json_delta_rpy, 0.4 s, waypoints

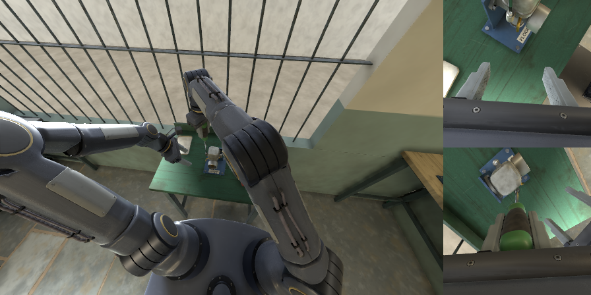R 466 155 1077, 0 0 -100, -86 51 0, 29. L 406 234 964, 24 -44 -87, -88 -48 0, 70. Base. Head 9 52. Camera 47 14 1534, 61 9 -79, 15 -99 0

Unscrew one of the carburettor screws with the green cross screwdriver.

{"right": {"position": {"x": 0.0, "y": 0.0, "z": -8.0}, "rotation": {"roll": 0.0, "pitch": 0.1, "yaw": 30.8}, "grip": 0.17}, "left": {"position": {"x": -0.1, "y": 0.0, "z": -0.1}}, "base": {"forward": -0.2, "left": -0.2, "turn_left": 0.0}}
